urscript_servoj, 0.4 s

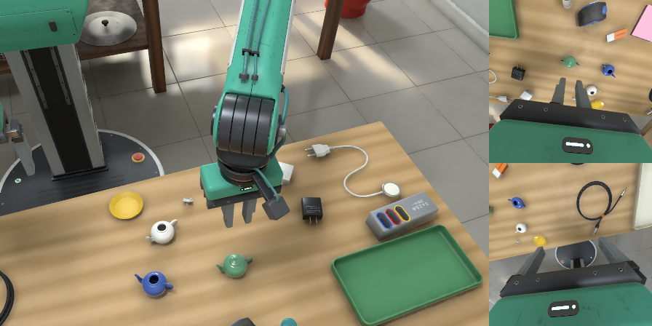R joints 103 20 -87 90 -78 97 -110, 588 -30 265, 0 0 -100, 0 -100 0, 110. L joints -60 146 44 76 122 -72 27, 701 318 178, -1 0 -100, 0 -100 0, 20. Torso joints 576. Camera 1091 168 806, -60 24 -76, 30 95 6
servoj([1.8054, 0.3541, -1.5266, 1.5651, -1.3529, 1.6957, -1.9116]) # right
rq_move(0) # right
servoj([-1.0470, 2.5482, 0.7765, 1.3229, 2.1350, -1.2578, 0.4627]) # left
rq_move(208) # left
set_torso([0.576])

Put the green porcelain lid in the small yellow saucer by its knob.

servoj([1.8040, 0.3539, -1.5255, 1.5626, -1.3542, 1.6970, -1.9137]) # right
servoj([-1.0478, 2.5501, 0.7779, 1.3209, 2.1357, -1.2588, 0.4629]) # left
set_torso([0.540])
